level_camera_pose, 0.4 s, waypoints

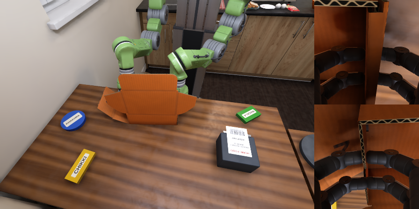R -149 542 463, -3 95 -31, 100 1 -8, 0, tips 19 -8 129, 18 6 130, -18 6 127, -18 -5 126. L 66 570 448, -2 99 -12, 100 1 -6, 8, tips 19 16 129, 18 -9 126, -18 -9 127, -18 16 127. Base. Camera 597, -3 76 65, 100 4 0
R463635366497595469600501492000t500500500i500500500m500500500r500500500 L516642362498599488600501494008t500500500i500500500m500500500r500500500 B500500500

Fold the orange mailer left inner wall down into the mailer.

R463639366497596471600500492000t500512493i500481488m500483491r500517492 L517642361499599483600500494011i500498500m500498500r500501500
